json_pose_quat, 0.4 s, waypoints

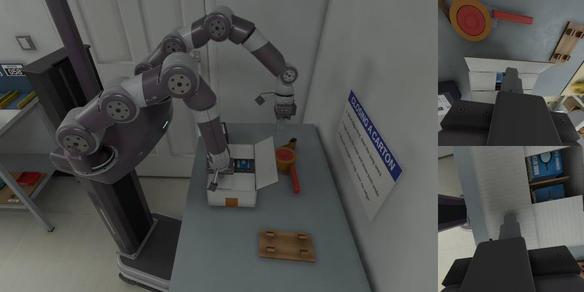R 372 48 121, -12 41 -90, 97 24 -1, 0. L 556 204 244, 4 -22 -97, 24 -94 22, 0. Base. Camera 609 -596 868, -26 70 -66, 95 32 -4
{"right": {"position": [0.372, 0.048, 0.121], "rotation": [0.177, -0.601, -0.769, -0.129], "gripper": 0.000}, "left": {"position": [0.556, 0.204, 0.244], "rotation": [0.113, 0.986, 0.122, 0.004], "gripper": 0.000}, "base": [0.000, 0.000, 0.000]}

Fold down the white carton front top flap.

{"right": {"position": [0.373, 0.049, 0.117], "rotation": [0.172, -0.602, -0.769, -0.132]}, "left": {"position": [0.577, 0.209, 0.143], "rotation": [0.118, 0.985, 0.122, 0.009]}}
